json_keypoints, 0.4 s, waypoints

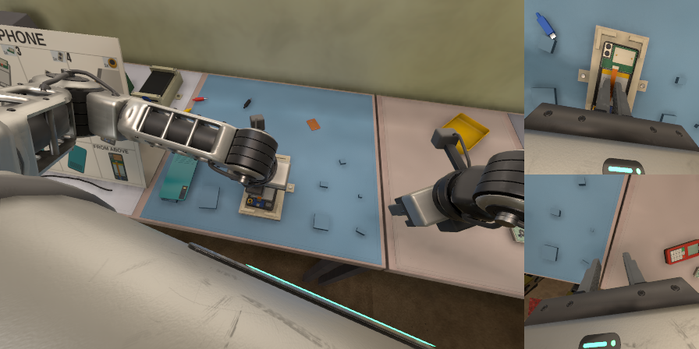R 361 -167 93, 30 5 -95, 62 -77 15, 40. L 337 117 35, 32 4 -95, 15 -99 1, 7. Base. Head 22 60. Camera 102 25 501, 46 19 -87, 38 -93 0
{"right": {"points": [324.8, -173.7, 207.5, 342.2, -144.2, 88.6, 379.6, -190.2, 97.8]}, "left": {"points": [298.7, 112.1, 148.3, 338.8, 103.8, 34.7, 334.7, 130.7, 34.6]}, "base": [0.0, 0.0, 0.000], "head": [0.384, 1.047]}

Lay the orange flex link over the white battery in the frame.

{"right": {"points": [325.1, -173.6, 207.3, 342.4, -144.1, 88.4, 379.9, -190.1, 97.6]}, "left": {"points": [298.4, 112.4, 144.8, 338.4, 105.5, 31.2, 334.6, 129.8, 31.1]}, "base": [-0.2, 0.0, 0.000], "head": [0.382, 1.046]}
